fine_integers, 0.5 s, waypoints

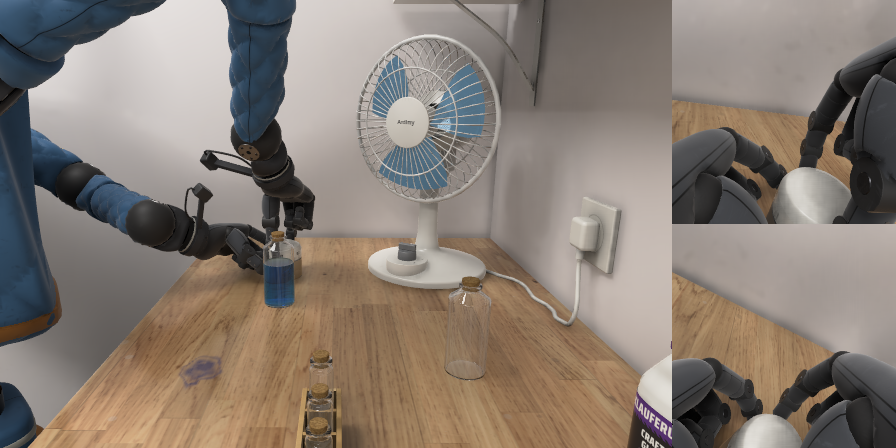R 463 -265 970, 2 1 -100, 93 37 3, 38, tips 16 8 124, 26 79 125, 6 45 63, -14 43 56. L 451 -248 931, 53 -63 -57, -77 -64 -1, 37, tips 16 -9 124, 26 -79 125, 6 -45 64, -14 -42 56. Camera -51 -906 1210, 68 69 -24, 71 -70 0
46316,-26494,96961,17556,25904,402,3754,1601,801,12367,2649,7928,12499,560,4482,6304,-1360,4321,5594,45131,-24750,93097,22486,-10609,11840,3681,1622,-884,12395,2648,-7922,12514,560,-4507,6350,-1351,-4236,5645

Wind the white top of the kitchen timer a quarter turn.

46132,-26637,96903,22020,22145,355,2242,1907,2416,12259,2552,6260,12184,560,4485,6296,-1344,4278,5632,45129,-24730,93058,22562,-10554,11879,2190,1776,-2371,12302,2550,-6388,12286,560,-4514,6347,-1341,-4240,5636
